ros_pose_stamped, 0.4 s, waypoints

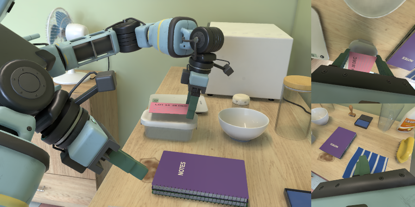R 495 -107 167, 67 31 -67, 55 -82 16, 0. L 540 322 97, -16 -1 -99, 12 -99 -2, 76. Camera 596 -480 440, -18 91 -38, 98 20 1
right_pose: {position: {x: 0.4945, y: -0.1069, z: 0.1670}, orientation: {x: -0.865, y: -0.297, z: -0.402, w: 0.043}}
right_gripper: {position: 0.0000}
left_pose: {position: {x: 0.5401, y: 0.3225, z: 0.0966}, orientation: {x: -0.995, y: -0.062, z: 0.082, w: 0.002}}
left_gripper: {position: 0.0758}

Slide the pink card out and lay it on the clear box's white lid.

right_pose: {position: {x: 0.4906, y: -0.1142, z: 0.1713}, orientation: {x: -0.868, y: -0.289, z: -0.401, w: 0.042}}
left_pose: {position: {x: 0.5374, y: 0.3234, z: 0.0947}, orientation: {x: -0.996, y: -0.025, z: 0.090, w: 0.004}}
left_gripper: {position: 0.0750}
